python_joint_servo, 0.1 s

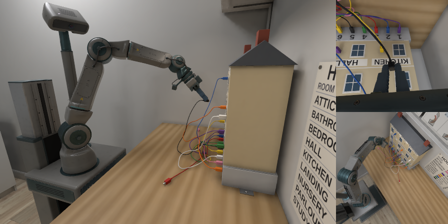R joints -60 18 -27 89 -16 39 38, 588 331 1108, 65 10 -76, -14 99 1, 11. Torso joints 435. Base. Camera 680 -521 1268, -31 91 -26, 95 32 -2
arm.servo_j([-1.041, 0.320, -0.469, 1.559, -0.278, 0.672, 0.670])
arm.gripper.move(0.011)
torso.move(0.435)
base.move(0.000, 0.000, 0.000)

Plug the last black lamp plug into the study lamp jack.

arm.servo_j([-1.013, 0.426, -0.503, 1.420, -0.285, 0.724, 0.755])
arm.gripper.move(0.000)
